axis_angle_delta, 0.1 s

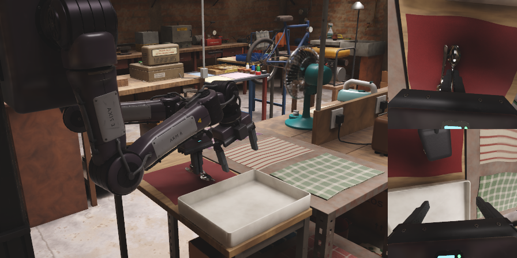R 510 -179 121, 31 0 -95, 95 0 31, 110. L 486 -2 26, 4 -6 -100, -100 1 -4, 5. Base. Camera -176 -902 526, 56 77 -30, 80 -59 -3

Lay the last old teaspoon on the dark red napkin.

right position: 0.0 0.0 0.0
left position: 0.0 0.0 0.0; rotation: -0.79 -0.47 0.40 0.1; gripper: 2.0
base: 0.0 0.0 0.0
